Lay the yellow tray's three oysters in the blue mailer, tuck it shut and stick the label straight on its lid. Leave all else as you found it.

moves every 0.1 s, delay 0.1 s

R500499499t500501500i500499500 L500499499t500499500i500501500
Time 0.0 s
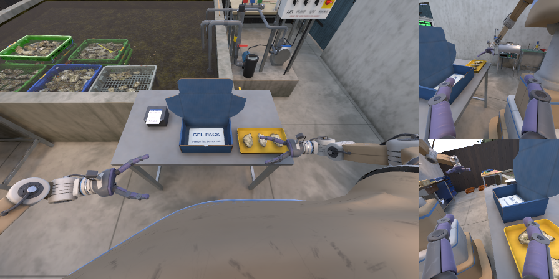C559 R558638326402520507511522597126t500426646i500574647e615570284 L438617289597511524525492403126t500575646i500426647e370578223

R501498498500501498500t500512500i500488500 L495498499501499502500t500488500i500512500
R503495497501503496500 L488497498501496504500i500512500
R505492495501505493500t500510499i500490499 L479496497502493507500t500489500i500511500
R507491493501508491500t500507499i500490499 L471495496503490510500t500493500i500511500
R508489493501509489500t500506500i500489500 L466495497503489513500t500494500i500511500
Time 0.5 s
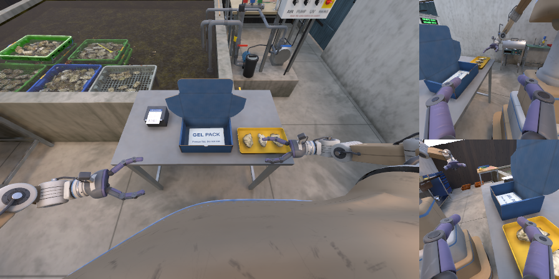C559 R559637325404527512518520596105t500439646i500560647e619565282 L432616288594517531532496405105t500561646i500439647e368575218

R509489493501509489500t500506500i500488500 L465495498503488513500t500495500i500511500
R509489494502509488500t500506500i500488500 L465495499503488513500t500494500i500511500
R508489493501510488500t500507500i500490500 L465495498503489513500t500493500i500511500
R508488493501510488500t500508500i500495500 L464495498503489514500t500492500i500504500
R508489493501509489500t500508500i500496500 L466495498502489514500t500492500i500505500
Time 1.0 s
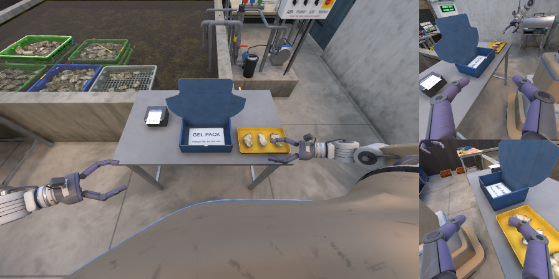C559 R564632322416546528537513592078t500449646i500544647e628549277 L413615289579536549549511413078t500551646i500456647e362563204

R509490493502509489500t500508500i500498500 L465495498502489514500t500492500
R509490494502509489500t500499500i500493499 L466495498502489514500t500503500i500502500
R508491495501508490500t500507500i500481498 L470495498502491513500t500497499i500512498
R506493495501506492500t500503500i500497500 L478496498501493510500t500498500i500501500e496477495
R503495496501504495500t500503500i500506501 L486498498501495506500t500496500i500499500e499488495
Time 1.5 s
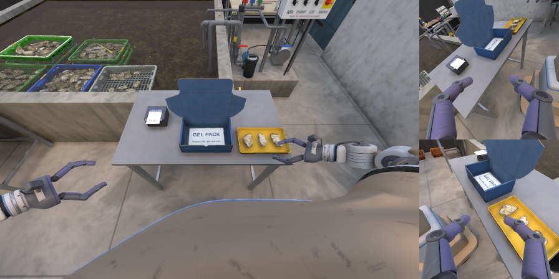C559 R569628320431560541552502585057t500458646i500531646e631535275 L396613289558551563559527424064t500545646i500464646e358547196

Rt500499500 Lt500497500e501498496
R501498499
R501499499500500500500 L500499499
hold
B503500497
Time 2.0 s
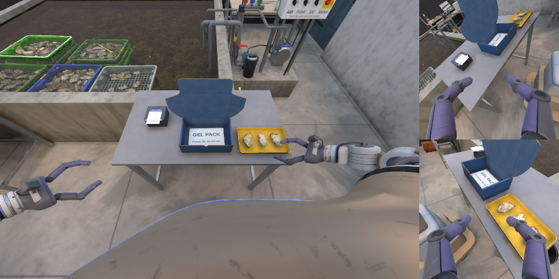C559 R569628320434562543555500584065t500459646i500541647e631532274 L393613289555553565560529426064t500541646i500461647e358544195

B511500490
B521500479
B531499470
B539499462
B545498457
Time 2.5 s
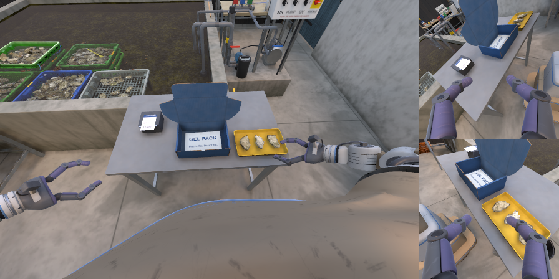C558 R569628320434562543555500584066t500459646i500541647e631532275 L393613289554553565560529426064t500541646i500461647e359544192

B546498455
R500499500 B545498456
B542499459
B536499465
B527499474
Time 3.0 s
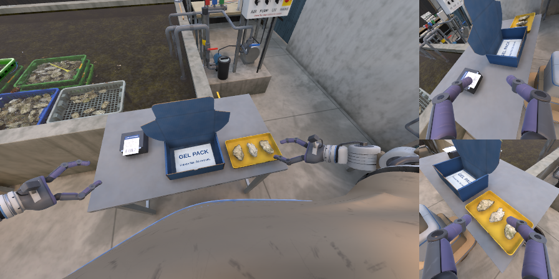C559 R569628320434562543554500584066t500459646i500541647e632532273 L393613288555553565560529426064t500541646i500461647e359544191

B517500484
hold
hold
hold
hold
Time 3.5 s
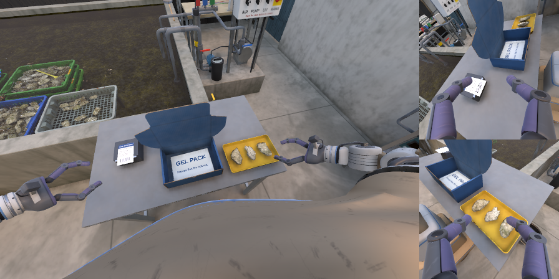C559 R569628319434562543554500584066t500459646i500541647e632532274 L393613288555553565560529426064t500541646i500461647e358544194

hold
hold
hold
hold
hold
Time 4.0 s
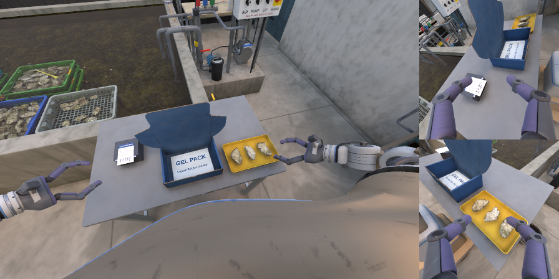C559 R569628320434562543554500584066t500459646i500541647e632532274 L393613289555553565560529426064t500541646i500461647e358544195

hold
R493503499500505500500
R485507499499510499500
R477510498498514499500
R474512498498517499500
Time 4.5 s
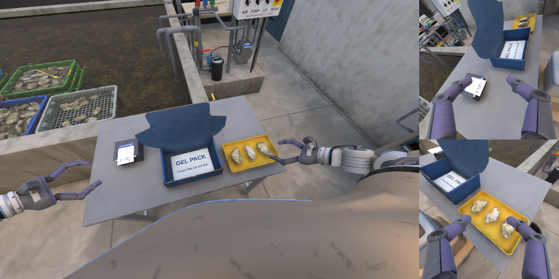C559 R565630320439563548562500579066t500459646i500541647e631535274 L393613289555553565560529426064t500541646i500461647e358544195

R472513497498519499500
R472513498498519499500
R472513498499519498500
R471513499499519498500
R472513498498519499500
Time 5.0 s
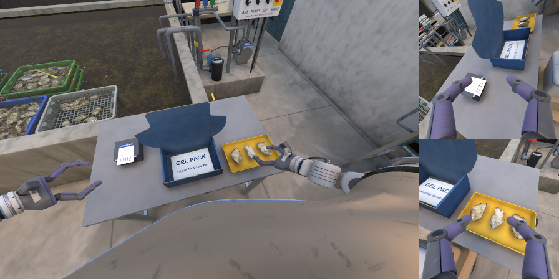C559 R551637320458565563584501555066t500459646i500541647e627556273 L393613289555553565560529426064t500541646i500461647e358544195

R472513499498519499500
R472514499498519498500
R473514499498518498500
R474515500498517498500
R477516502498516498500e442540477
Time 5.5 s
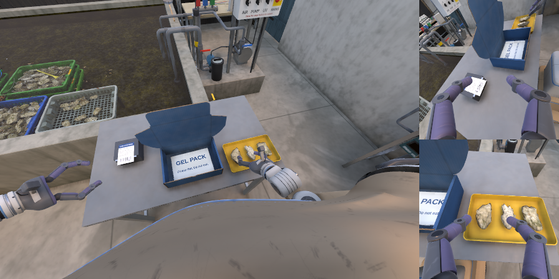C559 R537645320481569570597501525066t500459646i500541647e607587265 L393613289555553565560529426064t500541646i500461647e358544195

R486516505498510499500e461523486
R495515507499505499500e483509497
R500510507500501500500
R501506505
hold
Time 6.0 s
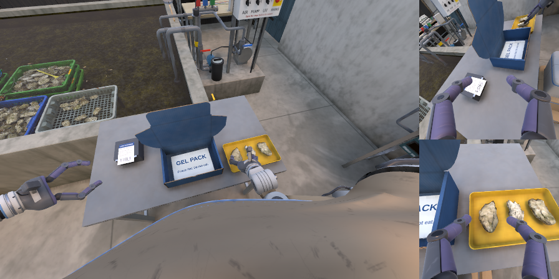C559 R532652323491571570599500513066t500459646i500541647e591597260 L394613289555553565560529426064t500541646i500461647e358544195

hold
hold
hold
hold
R502498499
hold
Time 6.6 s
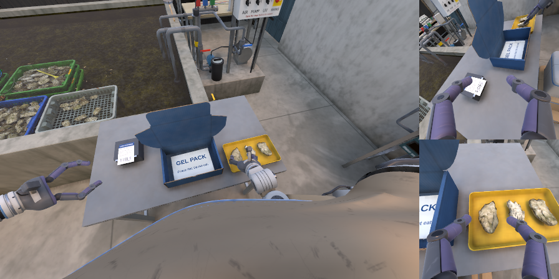C559 R532653323491571570599500513066t500459646i500541647e592597260 L393613289555553565560529426064t500541646i500461647e358544195

hold
hold
R501508504499500500500
R501517509498500500500
R501524513498500500500
R501527514497500500500
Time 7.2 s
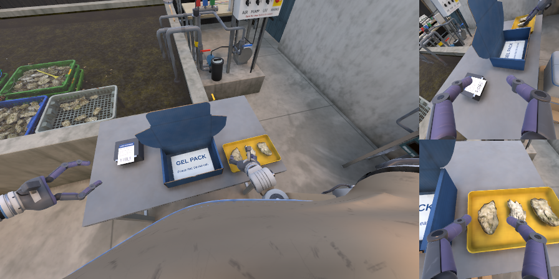C558 R532656325491571569599500513066t500459646i500541647e592597262 L393613289555553565560529426064t500541646i500461647e358544195

R501526511
R501521507
R501515503
R500511502
R500505501
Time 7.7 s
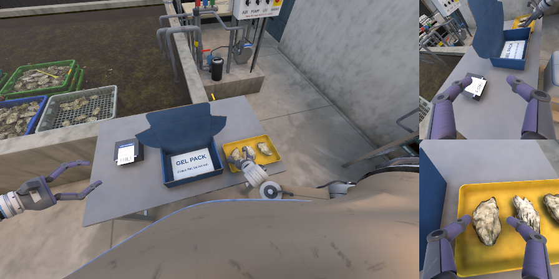C559 R532668330491573568599500513066t500459646i500541647e589598264 L393613289555553565560529426064t500541646i500461647e358544195

R501501500
hold
Rt500506500i500494500
Rt500512500i500488500
Rt500499500i500488500
